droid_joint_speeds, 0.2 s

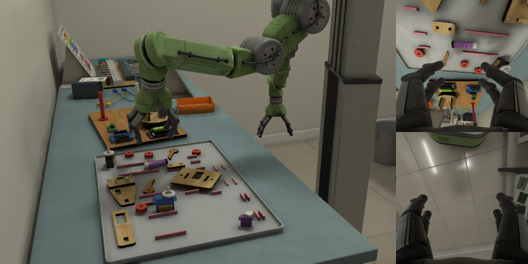R joints 92 -14 25 45 162 66 62, 70 -458 601, 0 0 -100, 99 13 0, 126, tips 18 -74 147, 18 74 147, -18 74 147, -18 -74 147. L joints 31 -1 45 61 149 136 -52, 494 346 917, 13 -31 -94, 91 41 -1, 70, tips 18 43 147, 18 -43 147, -18 -43 146, -18 43 146. Torso joints 788. Base. Camera 284 1371 1314, 8 -93 -36, -100 -7 -3

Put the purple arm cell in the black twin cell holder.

[0.00, 0.01, 0.00, -0.01, 0.00, 0.00, 0.00, 0.00, 0.000, 0.000, 0.000, 0.000, 0.000, 0.000, 0.000, 0.000, 0.000, 0.000, 0.000, 0.000, 0.03, 0.09, -0.29, -0.05, 0.24, -0.40, 0.15, 0.44, 0.000, 0.000, 0.000, 0.000, 0.000, 0.000, 0.000, 0.000, 0.000, 0.000, 0.000, 0.000, 0.000, 0.000, 0.000, 0.00]
